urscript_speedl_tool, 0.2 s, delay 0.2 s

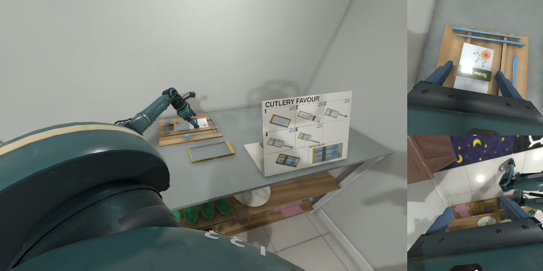R 521 320 -244, -5 98 17, -96 -1 -27, 107. L -49 444 671, 54 82 20, 19 11 -98, 98. Base. Head 45 40. Camera 486, 0 64 77, 100 0 0

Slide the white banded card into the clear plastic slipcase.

speedl(in_tool([0.000, 0.000, 0.000, 0.00, 0.00, 0.00]), a=5) # right
rq_move(6) # right
speedl(in_tool([-0.004, 0.001, 0.005, 0.00, 0.00, 0.00]), a=5) # left
rq_move(28) # left
set_base([0.000, 0.000, 0.00])
set_head([0.00, 0.00])
